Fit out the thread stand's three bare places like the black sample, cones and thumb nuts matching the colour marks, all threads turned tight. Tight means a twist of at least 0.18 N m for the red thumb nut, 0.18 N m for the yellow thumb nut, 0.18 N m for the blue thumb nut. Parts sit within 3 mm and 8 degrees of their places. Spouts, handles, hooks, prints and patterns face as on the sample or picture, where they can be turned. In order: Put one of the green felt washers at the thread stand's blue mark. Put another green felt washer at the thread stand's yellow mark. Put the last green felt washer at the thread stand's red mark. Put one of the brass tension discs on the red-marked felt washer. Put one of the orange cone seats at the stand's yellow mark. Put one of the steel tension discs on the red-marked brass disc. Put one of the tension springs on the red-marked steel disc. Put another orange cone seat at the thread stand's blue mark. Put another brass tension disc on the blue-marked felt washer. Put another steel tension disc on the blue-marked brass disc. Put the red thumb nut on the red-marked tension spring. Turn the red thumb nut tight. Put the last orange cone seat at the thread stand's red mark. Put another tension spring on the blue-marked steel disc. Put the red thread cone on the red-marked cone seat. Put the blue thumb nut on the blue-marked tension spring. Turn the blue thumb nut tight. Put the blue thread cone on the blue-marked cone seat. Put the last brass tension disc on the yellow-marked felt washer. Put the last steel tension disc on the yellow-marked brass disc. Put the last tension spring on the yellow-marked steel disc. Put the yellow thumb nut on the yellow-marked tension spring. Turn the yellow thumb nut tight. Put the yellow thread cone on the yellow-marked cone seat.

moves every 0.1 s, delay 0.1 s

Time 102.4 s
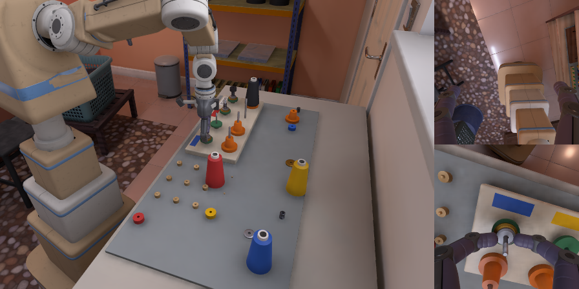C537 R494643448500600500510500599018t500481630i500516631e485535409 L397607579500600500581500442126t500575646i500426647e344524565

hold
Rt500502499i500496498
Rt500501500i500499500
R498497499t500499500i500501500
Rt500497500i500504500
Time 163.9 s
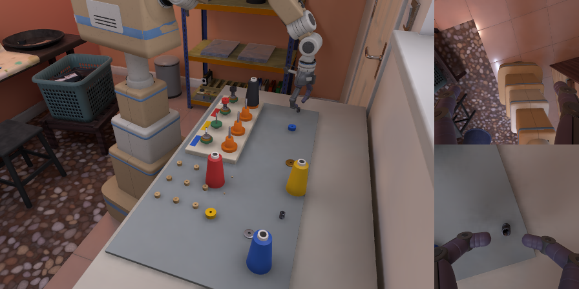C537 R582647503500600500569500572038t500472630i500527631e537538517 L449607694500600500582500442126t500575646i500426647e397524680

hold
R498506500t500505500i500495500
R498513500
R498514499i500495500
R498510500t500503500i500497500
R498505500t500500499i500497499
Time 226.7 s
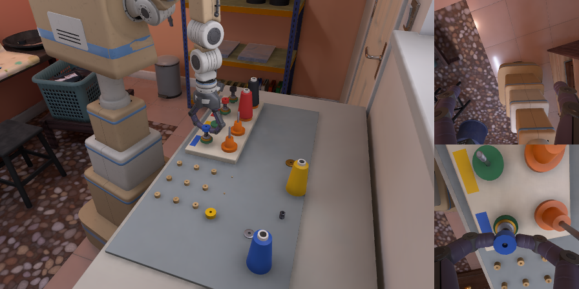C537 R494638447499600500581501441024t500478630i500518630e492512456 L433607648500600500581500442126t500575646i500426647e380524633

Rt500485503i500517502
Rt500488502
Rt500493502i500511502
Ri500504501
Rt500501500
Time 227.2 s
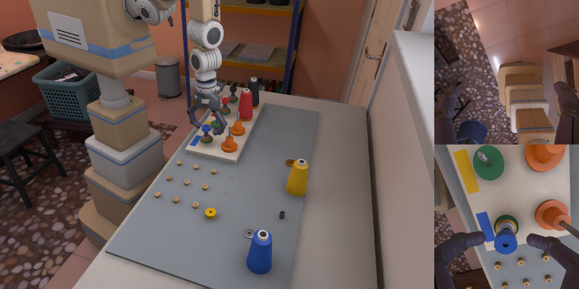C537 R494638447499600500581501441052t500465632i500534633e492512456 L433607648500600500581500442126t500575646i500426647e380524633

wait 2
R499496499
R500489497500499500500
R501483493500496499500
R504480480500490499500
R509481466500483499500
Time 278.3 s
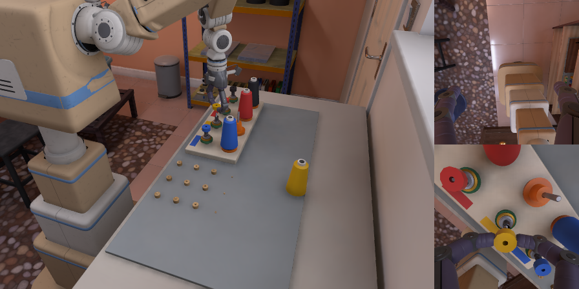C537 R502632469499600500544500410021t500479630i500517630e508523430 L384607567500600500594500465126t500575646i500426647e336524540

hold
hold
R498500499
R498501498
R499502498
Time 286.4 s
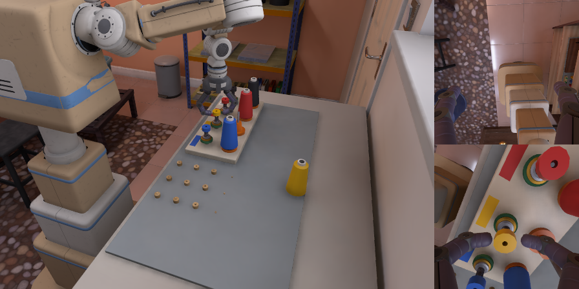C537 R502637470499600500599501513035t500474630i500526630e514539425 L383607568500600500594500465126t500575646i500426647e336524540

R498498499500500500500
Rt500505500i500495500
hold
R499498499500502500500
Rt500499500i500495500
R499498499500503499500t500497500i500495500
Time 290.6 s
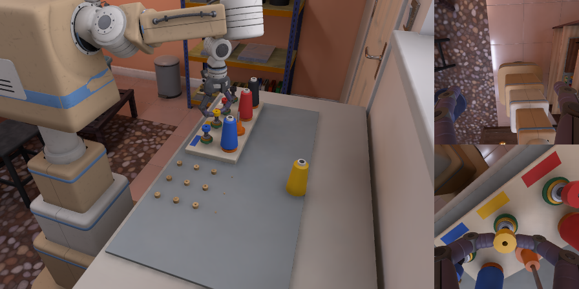C537 R502637470499600500585500552020t500480629i500516630e515546423 L383607567500600500594500465126t500575646i500426647e336524540

hold
hold
R499498498500497500500t500507497i500489495
R499498498500494499500t500501499i500498499
R499498498499491499500t500498500i500501500
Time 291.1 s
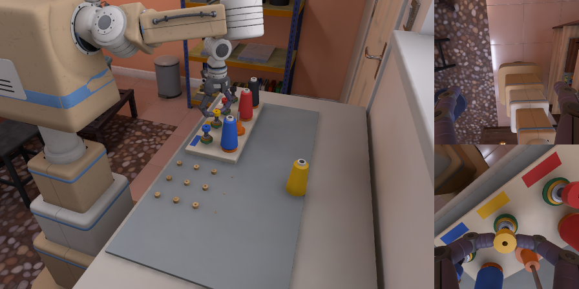C537 R502637470500600501584500554021t500479629i500516630e515546423 L383607567500600500594500465126t500575646i500426647e336524540

R498498498499485500500t500496500i500503500
R498498499500469500500t500494501i500508500
R498498499500453500500t500495500i500508500
R498498499500446500500t500499500i500507500
R497498500500445500500t500501500i500503500
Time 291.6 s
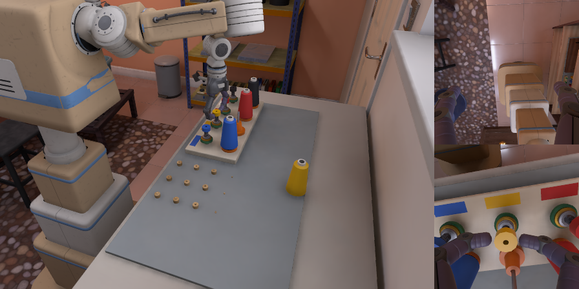C537 R502637470500600500543500590034t500473630i500524630e515544423 L383607567500600500594500465126t500575646i500426647e336524540

R498498500500446500500e500500503
R498498499500447500500i500499500
R498498498500446500500
R498498499500446500500
R498498499500446500500
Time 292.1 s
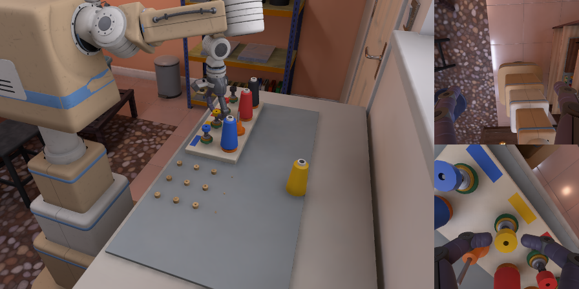C537 R502637470500600500445500584034t500474630i500525630e515544424 L383607567500600500594500465126t500575646i500426647e336524540

R498498498500446500500
R498498498500446500500
R499499499500446500500e500499503
R499498499500445500500
R499498498500446500500
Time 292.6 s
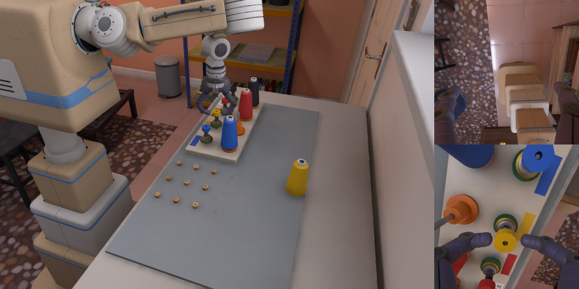C537 R502637469500600500400500496034t500474630i500525630e514543424 L383607567500600500594500465126t500575646i500426647e336524540

R499498498500446500500
R499498499501446499500e500501500
R499498498501446499500
R499499498500447500500
R500499499500446500500
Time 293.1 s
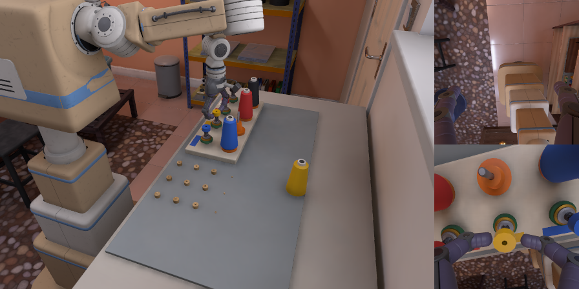C537 R502637469500600500451501413034t500474630i500525630e514543423 L383607567500600500594500465126t500575646i500426647e336524540

R500498499500447500500e500499501
R499497499500446500500
R499498499500446500500
R499498500500446499500
R499498500500446499500e501500501
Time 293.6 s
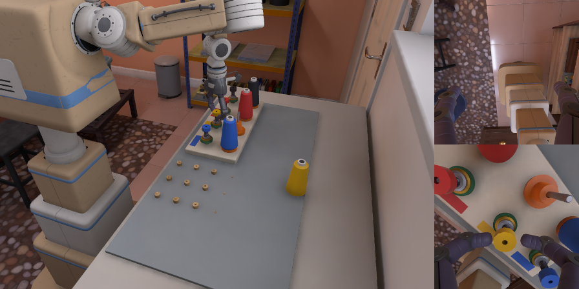C537 R502637469500600500550500413034t500474630i500525630e514542423 L383607567500600500594500465126t500575646i500426647e336524540

R499498500500447500500
R500499499500447501500
R499498499500446500500
R499498500501449500500
R499498500500469500500
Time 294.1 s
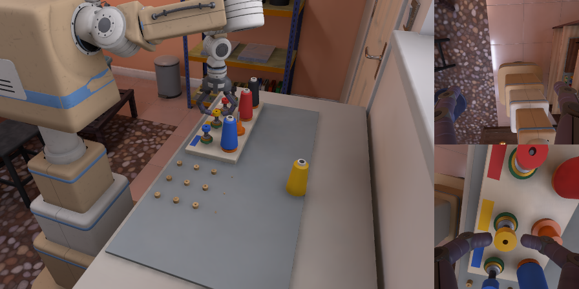C537 R502637469500600500600500496034t500474630i500525630e514541424 L383607567500600500594500465126t500575646i500426647e336524540

R499499499500489500500
hold
hold
R499498499500501500500t500505500i500495500
hold
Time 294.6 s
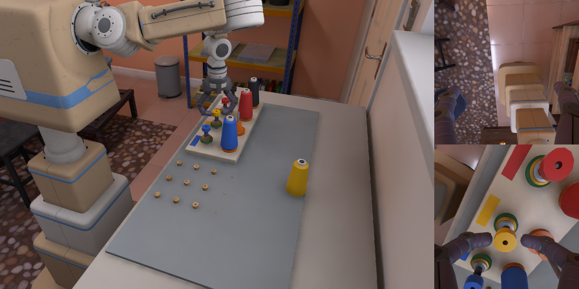C537 R502637469500600500599500514034t500474630i500525630e514541424 L383607567500600500594500465126t500575646i500426647e336524540

R499498499500502500500i500495500
R499498499500503500500t500498500i500495500
R499498499500504499500t500497500i500495500
R499498499500509499500i500495500
R498498499500527500500t500503499i500497498
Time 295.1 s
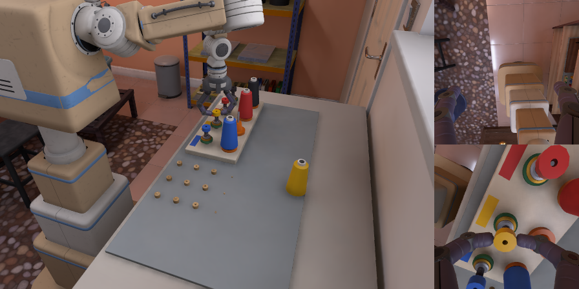C537 R502637469500600500600500508026t500476630i500518631e514541424 L383607567500600500594500465126t500575646i500426647e336524540

R498498498500545500500t500508497i500491495
R498498498500553500500t500512495i500485491
R498498498500555500500t500511495i500484491e501505499
R498498498500555500500t500511495i500483491
R498498498500554500500t500512495
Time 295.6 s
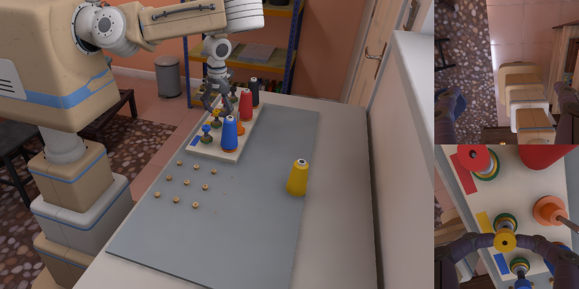C537 R502637469500600500570500429020t500479629i500516629e514542423 L383607567500600500594500465126t500575646i500426647e336524540

R498498499500555499500
R498498499500554499500
R498498499500554500500i500483491
R498498499500554500500
R498498499500554500500e501503501
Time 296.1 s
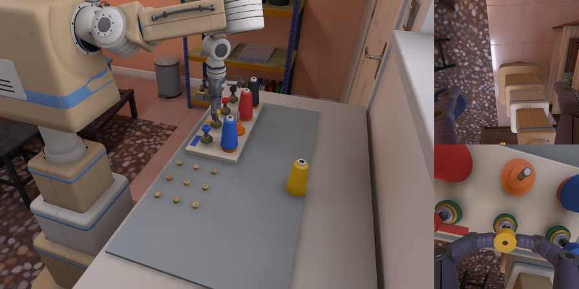C537 R502637469500600500474500403020t500480630i500516630e514542423 L383607567500600500594500465126t500575646i500426647e336524540

R498498499500554500500
R498499499500554500500
R498499499500555500500
R499498500500554500500
R499498500500554500500
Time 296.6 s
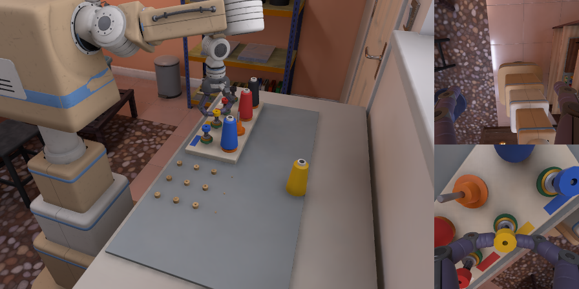C537 R502637469500600500404500473020t500480630i500516630e515543423 L383607567500600500594500465126t500575646i500426647e336524540

R499498499500554500500
R499499499500555500500e500502503
R499499499500555500500
R499498499500555500500
R499498499500555500500
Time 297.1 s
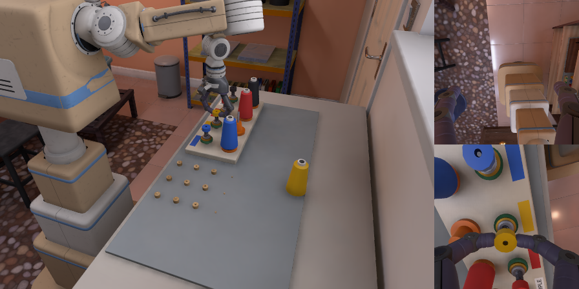C537 R502637470500600500428500569020t500480630i500517630e515543424 L383607567500600500594500465126t500575646i500426647e336524540

R499499499500554500500
R500499499500555500500
R500498499500555500500e501504499
R500498499500554500500
R500499498500554500500
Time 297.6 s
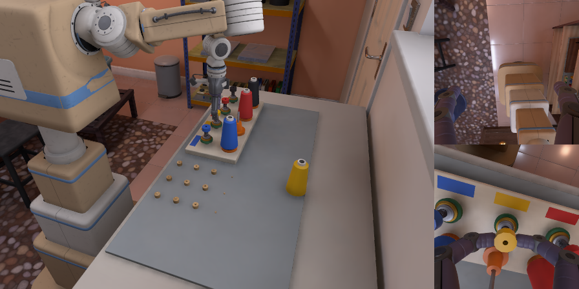C537 R502637470500600499522501598020t500480630i500517630e515544424 L383607567500600500594500465126t500575646i500426647e336524540

R499498498501555500500
R499498498501551499500
R499499498500531500500e500502502
R499498498500510500500
hold
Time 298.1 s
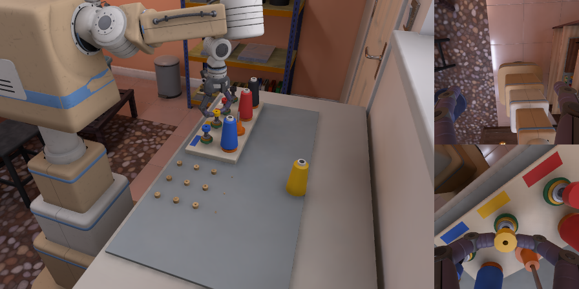C537 R502637470499600500585501552020t500480630i500516630e515545423 L383607567500600500594500465126t500575646i500426647e336524540

hold
R499499499500498500500t500508496i500486493
R499499499500495500500t500503499i500495498
R498498499500491500500t500499500i500501500
R498498499500485500500t500497500i500503500
R499499499500469500500t500495500i500504500
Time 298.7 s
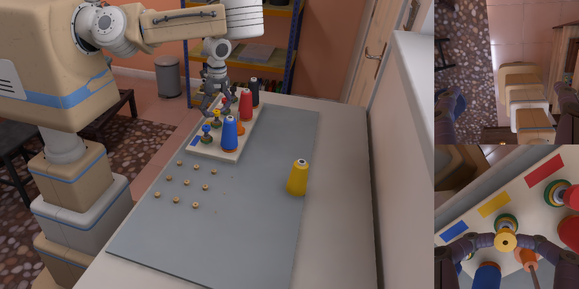C537 R502637470500600500582500558022t500479630i500518630e515545423 L383607567500600500594500465126t500575646i500426647e336524540

R498499500500454500500t500493501i500508500
R498498500500447500500t500497500i500508500
R498498500501446500500i500504500
R498498499501447500500
R498498499500446500500i500499500
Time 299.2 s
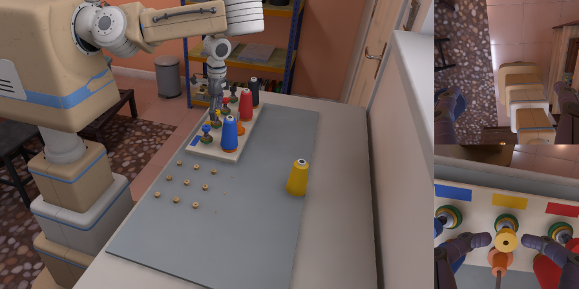C537 R502637470499600500514500599036t500473630i500526631e515544424 L383607568500600500594500465126t500575646i500426647e336524540

R498498499500446499500
R498498499500446500500
R498498499500445500500
R498499499500445500500
R499499498500446500500
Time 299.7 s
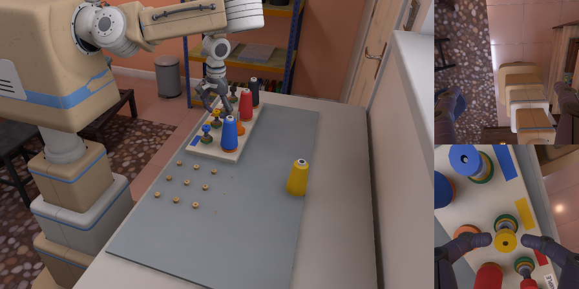C537 R502637470500600500416500554035t500474630i500525631e514542425 L383607567500600500594500465126t500575646i500426647e336524540

R499498498500447500500
R499498499500445500500
R498498498500446500500e500500502
R499498498501446500500
R499499498501445500500
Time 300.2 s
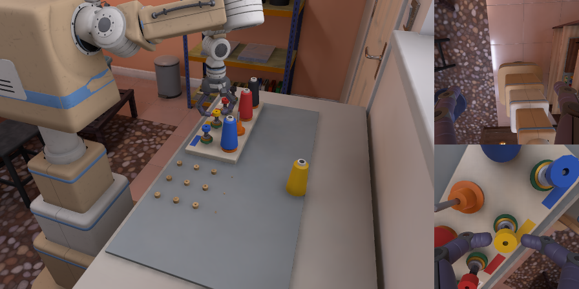C537 R501637469500600500406500467035t500474630i500525631e514541425 L383607567500600500594500465126t500575646i500426647e336524540

R499498499500447499500
R499498499500446499500
R499498499500446500500e500500501
R500498499500445500500
R500499499500445500500
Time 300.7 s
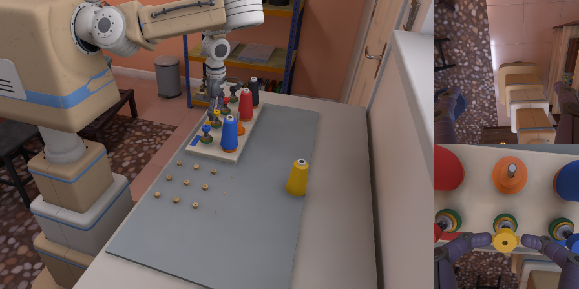C537 R502637469500600500489500401035t500474630i500525631e514541424 L383607568500600500594500465126t500575646i500426647e336524540

R499498499500445500500
R499498499500446500500
R499498499500446500500
R500498500501445500500e500500501
R500498500501446500500
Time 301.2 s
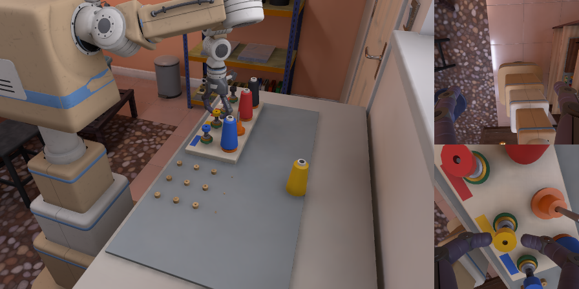C537 R502637469500600500573500432035t500474630i500525631e514539425 L383607567500600500594500465126t500575646i500426647e336524540

R499499499500446500500
R498499500500449500500
R499498500500469500500
hold
R499498499
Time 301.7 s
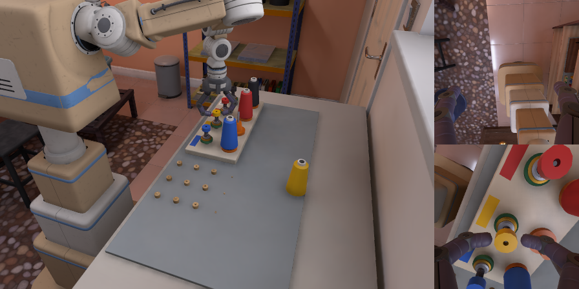C537 R502637469500600500599500513035t500474630i500525631e514538426 L383607567500600500594500465126t500575646i500426647e336524540

R498499499500500500500
hold
R499498499
hold
Rt500505500i500495500
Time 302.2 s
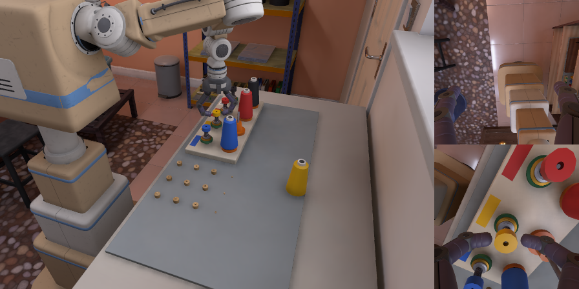C537 R502637470499600500599501515035t500474630i500525631e514538426 L383607567500600500594500465126t500575646i500426647e336524540

hold
R499498499500501500500i500495500
R499498499500502500500t500498500i500495500
R499498499500503499500i500495500
R499498499500505499500i500495500
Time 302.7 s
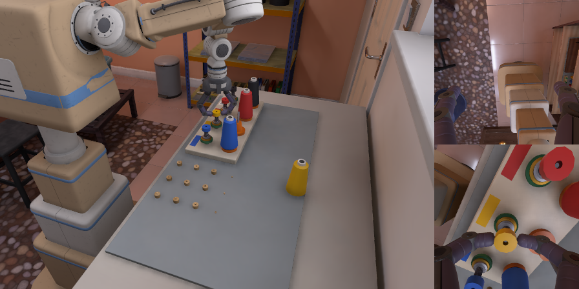C537 R502637469499600500599501513026t500477630i500520631e514538426 L383607567500600500594500465126t500575646i500426647e336524540

R498498499500509500500t500502499i500497498
R498499499500526500500t500507497i500491495e502505497
R498499498500545500500t500511495i500485491
R498498497500553500500t500511495i500483490
R498497498500555500500t500511496i500483491
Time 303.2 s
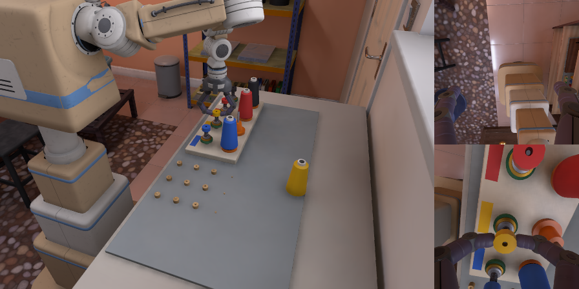C537 R502637469500600500596500473021t500479628i500517630e514539425 L383607567500600500594500465126t500575646i500426647e336524540

R497498498500555500500
R497498498500555499500i500483491
R498498498500555499500
R498498499500555500500
R497498499500555500500
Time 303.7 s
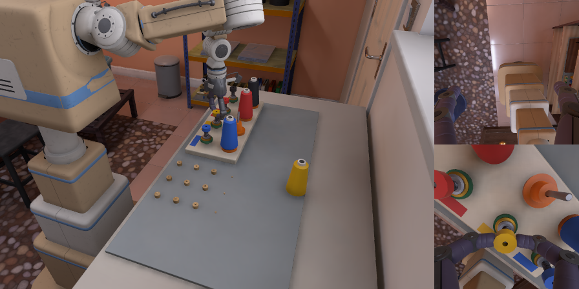C537 R502637469500600500526500403020t500480629i500516630e514540424 L383607567500600500594500465126t500575646i500426647e336524540

R497498499500554500500e501503501
R498498499500555500500
R498498499500555500500
R498498500499555500500
R498498500499555500500
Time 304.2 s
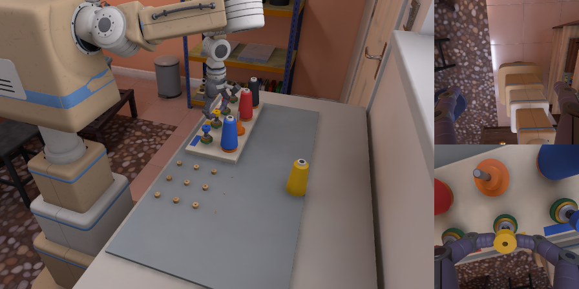C537 R502637469500600501430500428020t500480629i500516630e514542424 L383607567500600500594500465126t500575646i500426647e336524540

R498498500500554500500
R499498500500555500500e501503500
R499498500500555500500
R499498500500555500500
R499498500500555500500
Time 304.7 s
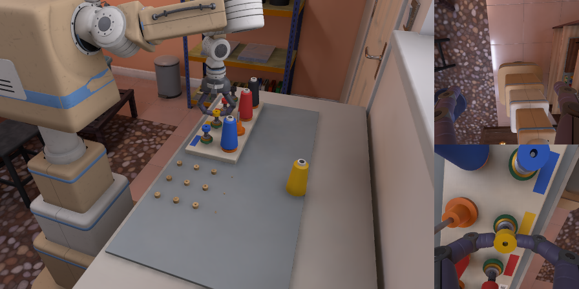C537 R501637469500600500403500523020t500480629i500516630e514542424 L383607567500600500594500465126t500575646i500426647e336524540

R499498500500555500500
R500498500500555500500
R500498499500554500500
R500498499500555500500e501505499
R500498499500555500500
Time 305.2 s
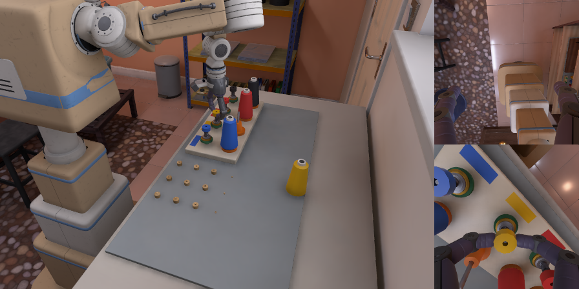C537 R502637470500600500480500598020t500480629i500516630e515543424 L383607567500600500594500465126t500575646i500426647e336524540

R500498498500556500500
R500498498500554500500
R500498498500554500500
R499498498500551500500e500504501
R499498498500532500500
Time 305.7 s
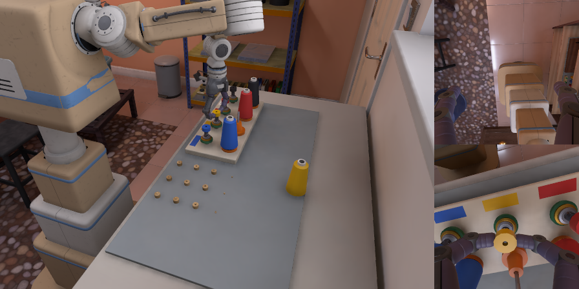C537 R502637470499600500567500574020t500480629i500516630e515544424 L383607568500600500594500465126t500575646i500426647e336524540

R499498498500511500500
hold
hold
R499498498500497500500t500506497i500491496
R499498498500495500500t500499500i500499500
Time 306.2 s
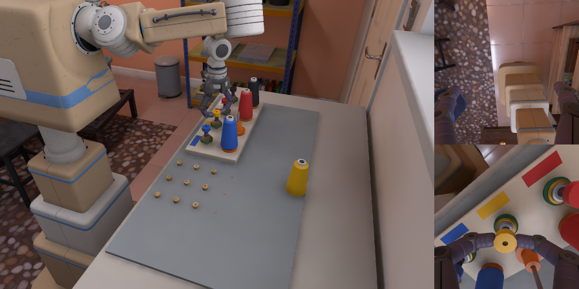C537 R502637470499600500586501552020t500480629i500516630e515545423 L383607568500600500594500465126t500575646i500426647e336524540

R499498498500491499500t500498500i500502500
R498498498500485499500t500496500i500504500
R498499499500469500500t500494500i500508499
R498499500500454500500i500508499e500500504
R498498500500447500500t500498501i500506500
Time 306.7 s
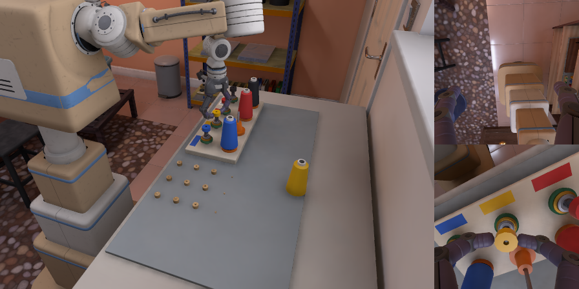C537 R502638469500600500568500574029t500475629i500521630e515544423 L383607567500600500594500465126t500575646i500426647e336524540

R498498499500445500500t500501500i500502500
R498498499500446500500
R498498499500446500500t500501500
R498498499500447500500
R498498499500446500500
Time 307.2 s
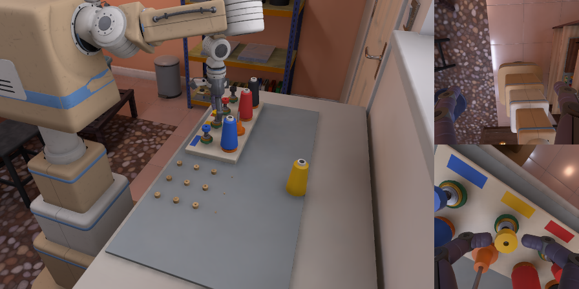C537 R502637470500600500473500596035t500474630i500526630e515544424 L383607567500600500594500465126t500575646i500426647e336524540

R498498499500447500500e501500500
R498498498500446500500
R499498498500446500500
R499498499500447500500
R499498499500447500500
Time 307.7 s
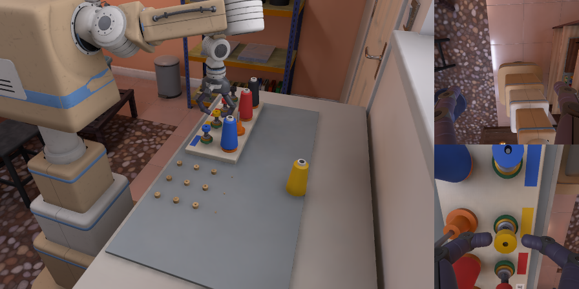C537 R502637469500600500401500517035t500474630i500526630e515543424 L383607567500600500594500465126t500575646i500426647e336524540

R499499498500446500500e500500501
R499498498500446500500
R499498498501446500500
R499498499501445500500
R499498499500445499500
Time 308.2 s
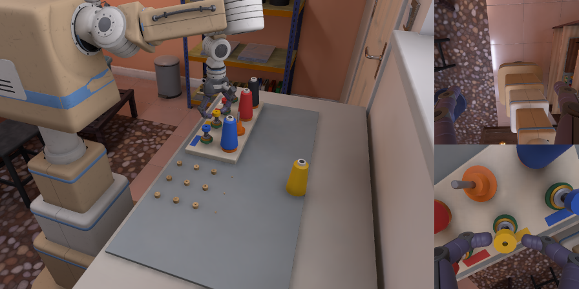C537 R502637469500600500426500433035t500474630i500526630e514543423 L383607567500600500594500465126t500575646i500426647e336524540

R499498499500445499500e500499503
R499498499500446500500
R500499499500445500500
R500498499500447500500
R499498499500447500500
